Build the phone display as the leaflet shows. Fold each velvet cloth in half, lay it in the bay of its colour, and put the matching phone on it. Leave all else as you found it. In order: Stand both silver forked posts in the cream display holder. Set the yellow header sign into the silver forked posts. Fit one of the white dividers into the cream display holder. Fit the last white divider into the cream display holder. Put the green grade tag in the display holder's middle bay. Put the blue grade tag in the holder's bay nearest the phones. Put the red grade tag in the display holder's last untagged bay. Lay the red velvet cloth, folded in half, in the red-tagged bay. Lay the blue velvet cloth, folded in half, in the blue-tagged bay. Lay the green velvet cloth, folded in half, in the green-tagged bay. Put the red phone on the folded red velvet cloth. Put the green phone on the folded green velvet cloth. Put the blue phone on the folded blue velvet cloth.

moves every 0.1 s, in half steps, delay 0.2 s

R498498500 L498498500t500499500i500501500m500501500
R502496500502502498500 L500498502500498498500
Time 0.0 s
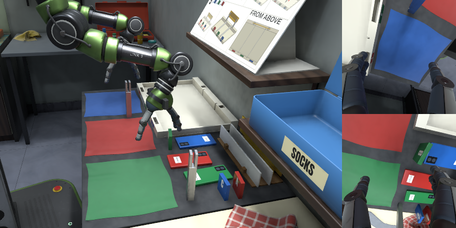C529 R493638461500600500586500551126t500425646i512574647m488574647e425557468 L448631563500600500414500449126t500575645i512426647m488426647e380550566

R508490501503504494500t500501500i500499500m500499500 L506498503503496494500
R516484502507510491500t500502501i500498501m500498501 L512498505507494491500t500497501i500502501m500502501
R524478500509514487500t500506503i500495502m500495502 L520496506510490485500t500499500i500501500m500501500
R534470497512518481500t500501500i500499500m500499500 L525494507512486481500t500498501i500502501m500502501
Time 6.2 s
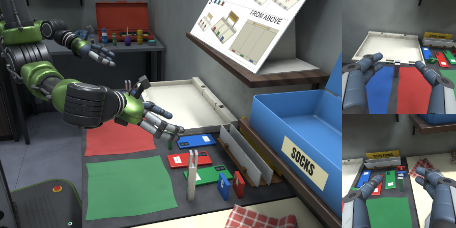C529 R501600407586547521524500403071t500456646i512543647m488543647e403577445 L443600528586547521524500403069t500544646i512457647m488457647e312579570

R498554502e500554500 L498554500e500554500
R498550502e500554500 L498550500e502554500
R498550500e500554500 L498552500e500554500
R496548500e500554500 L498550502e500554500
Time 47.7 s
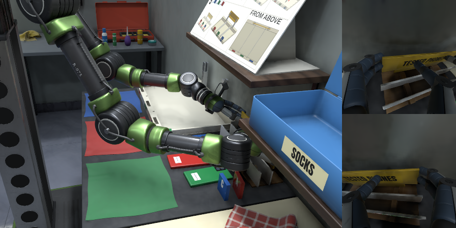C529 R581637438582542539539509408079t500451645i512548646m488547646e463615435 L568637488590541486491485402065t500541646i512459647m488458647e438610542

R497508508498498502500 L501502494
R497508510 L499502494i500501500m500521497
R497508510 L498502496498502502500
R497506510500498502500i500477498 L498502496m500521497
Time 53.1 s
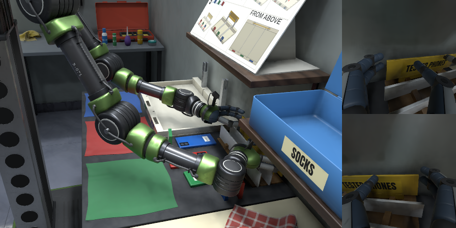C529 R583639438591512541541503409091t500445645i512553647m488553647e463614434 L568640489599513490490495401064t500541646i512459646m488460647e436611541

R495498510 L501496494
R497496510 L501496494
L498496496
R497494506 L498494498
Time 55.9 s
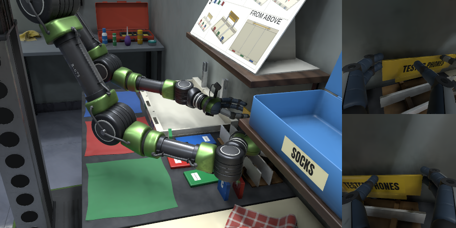C529 R582629439591512540540502408092t500445645i512553647m488557646e460617436 L568629487599513491491496400066t500541646i512459646m488457647e434612541

R459454524500500498500m500482501 L460454516498504500500m500516498
R446466533 L449464523
R442474540m500481501 L444474533m500517498
R443482549500500500500 L446480539
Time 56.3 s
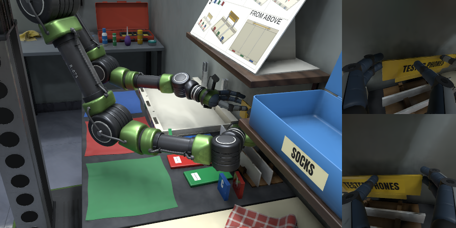C529 R579621440591512540540502408092t500445645i512553647m488556646e456619437 L565622488599513490491495401066t500541646i512459646m488457647e431615542

R452486556 L453484546
R464488563m500480501 L465488553m500517498
R471490569 L474490558
R475492574m500480501 L478492562
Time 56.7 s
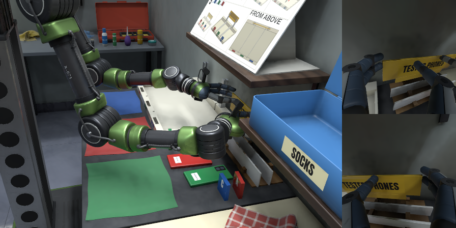C529 R571618447591512539539502408092t500445645i512553647m488556646e447623442 L557618495599513489490495401065t500541646i512459646m488458646e422620547

R477492574m500480501 L480492562
R477494574 L480492562m500518498
R477492574m500479501 L480492564
R477492574 L480492562
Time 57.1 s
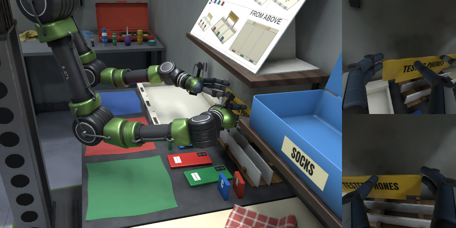C529 R567617457591512539539502408092t500445645i512553647m488555646e442625447 L553617505599513489490495401065t500541646i512459646m488458646e417622551

R479492574 L480492562
R478494576m500479501 L480492562m500519498
R478492576 L480492564
R476492576m500478500 L480494562
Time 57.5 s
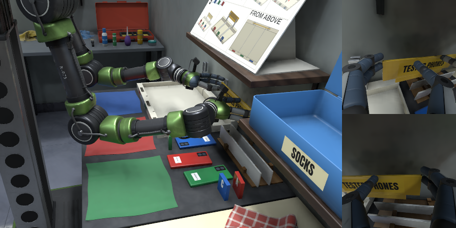C529 R564616468591512539539502408092t500445645i512553647m488555647e437626450 L550616517599513489490495401065t500541646i512459646m488458646e413624555

R477492574 L480492562
R477492574 L480494562m500520498
R476494576 L480494562
R478492576 L482492562
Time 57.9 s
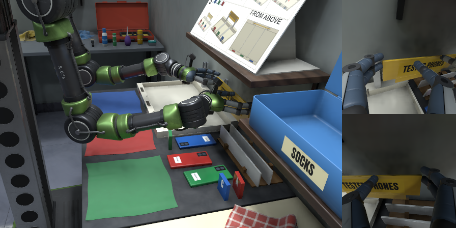C529 R561615480592512539539502408091t500445645i512553647m488555647e433627452 L547616528599513489490495401065t500541646i512459646m488458646e409625558

R478494576 L482492562m500520498
R479494574 L482494562
R477492574m500478499 L480494562
R477492574 L480494560m500521498
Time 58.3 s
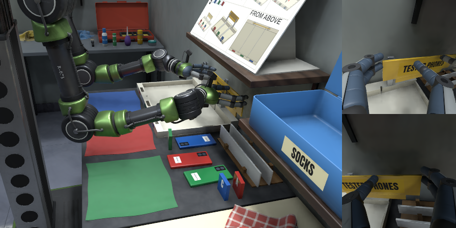C529 R558614491592512539539502408091t500445645i512553647m488555647e430628454 L544615539599513489490495401065t500541646i512459646m488458646e407626560

R477492574m500478499 L480492560
R477492574 L482492561
R477494574 L482492562
R476494576m500478500 L482494561
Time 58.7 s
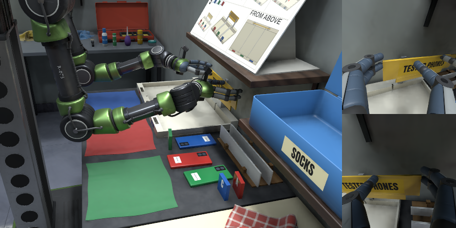C529 R555613502591512539539502408091t500445645i512553647m488554646e428628455 L541614550599513490490495401065t500541646i512459646m488459647e405626562

R476494576 L480494560
R479492574 L480494560m500521497
R479492574 L480494560
R479490574 L482492561m500522497
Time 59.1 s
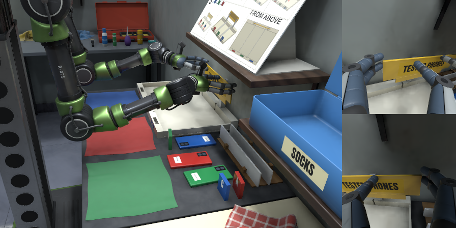C529 R553613513592512538539502408091t500445645i512553647m488554646e427628456 L539613562599513490490495401065t500541646i512459646m488459647e404626564

R479486572m500477500 L482488559
R479478570 L484480557
R479470568 L485470555
R482462564 L487462551
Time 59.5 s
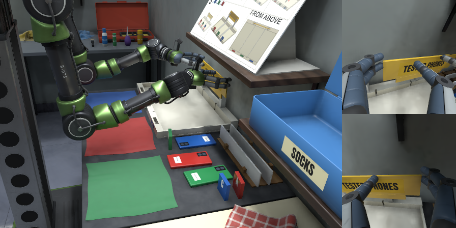C529 R550612524592512538539501408091t500445645i512553647m488554646e427628458 L536612573599513490490495401065t500541646i512459646m488459647e404626567

R484458563 L489458549
R484454561 L489456547
R484456559 L489456545
R486456555 L492458541
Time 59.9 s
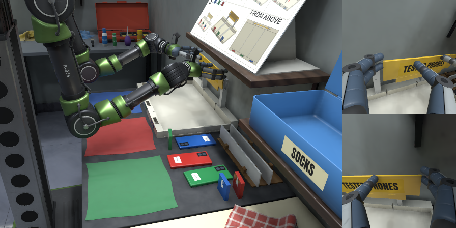C529 R548606534592512538539501408091t500445645i512553647m488554646e430627460 L534607583599513490490495401065t500541646i512459646m488459647e406625570

R495462550 L499464534
R508468541 L511468527
R521476530 L522478516
R528486521 L531486507
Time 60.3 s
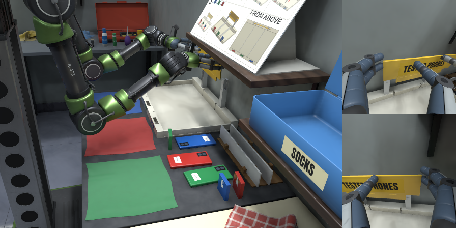C529 R546600543591512539539501408091t500445645i512553647m488554646e434627463 L532600591599513490490495401065t500541646i512459646m488459647e409624574

R529492513 L532492499
R525496509 L529496495m500521496
R519496508 L523498492
R513498507m500476500 L519498492
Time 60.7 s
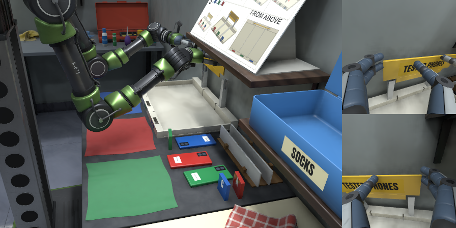C529 R551597546591512539539501408091t500445645i512553647m488554646e439625467 L537598595599513490490495401064t500541646i512459646m488460647e414622577

R507498507 Lm500520497
L507498491
hold
hold
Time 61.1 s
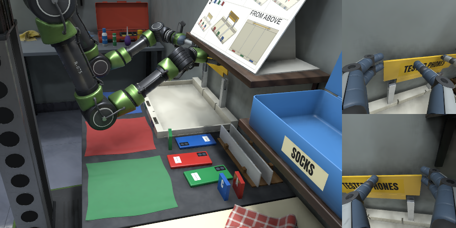C529 R554597546591512539539502408091t500445645i512553647m488554646e441624468 L540598595599513490490495401064t500541646i512459646m488461646e417621578

hold
R497500506 L501500490m500519498
R497502506 L501502488
R498508504 L503508488
R498512504502498502500 L503512488500504500500
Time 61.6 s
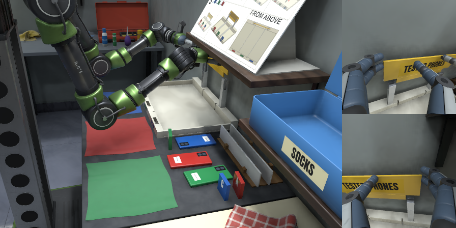C529 R554597546591512539539502408091t500445645i512553647m488554646e441624468 L540598595599513490490495401064t500541646i512459646m488460646e417621578

R498516504 L503514490
R498518504 L503516490
R500518504m500475500 L503516490500502502500
R500516504 L503516488
